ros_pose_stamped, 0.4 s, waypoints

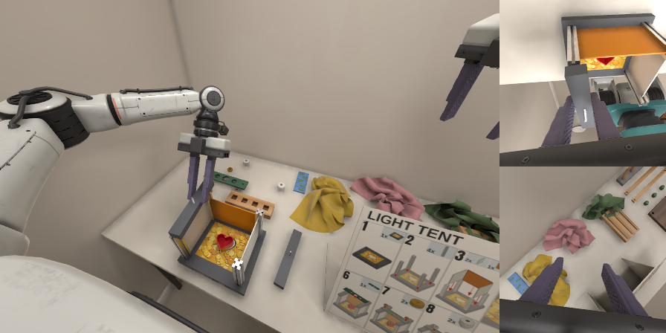R 604 -266 414, 20 -27 -94, -79 -61 0, 69. L 367 273 200, -57 -6 -82, 10 -99 0, 29. Base. Head 22 41. Camera 148 32 566, 70 28 -66, 37 -93 0
right_pose: {position: {x: 0.6040, y: -0.2663, z: 0.4137}, orientation: {x: 0.883, y: -0.436, z: 0.154, w: 0.078}}
right_gripper: {position: 0.0691}
left_pose: {position: {x: 0.3672, y: 0.2734, z: 0.2005}, orientation: {x: 0.952, y: 0.049, z: -0.302, w: 0.017}}
left_gripper: {position: 0.0295}
base: {forward: 0.0000, left: 0.0000, turn_left: 0.000}
head: {pan: 0.383, tilt: 0.717}

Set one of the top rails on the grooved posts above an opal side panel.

right_pose: {position: {x: 0.6040, y: -0.2664, z: 0.4142}, orientation: {x: 0.883, y: -0.436, z: 0.154, w: 0.078}}
left_pose: {position: {x: 0.3626, y: 0.2836, z: 0.1882}, orientation: {x: 0.953, y: -0.005, z: -0.302, w: -0.002}}
left_gripper: {position: 0.0000}
base: {forward: -0.0001, left: 0.0000, turn_left: 0.000}
